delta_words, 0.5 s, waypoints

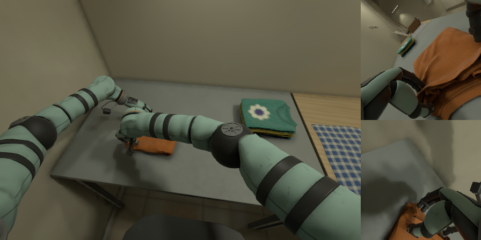R -206 559 335, 15 98 12, -92 10 37, 37, tips 12 15 104, 18 64 105, 3 64 105. L -180 567 472, 11 99 0, -99 11 -3, 35, tips 13 -15 104, 18 -63 105, 4 -63 105. Base. Head 8 46. Camera 596, -1 78 62, 100 1 0

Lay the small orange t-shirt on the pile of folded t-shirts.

R down 3t500500500i500500500m500500500 L down 4 open 1t500500500i500500500m500500500 B500500500 E500500
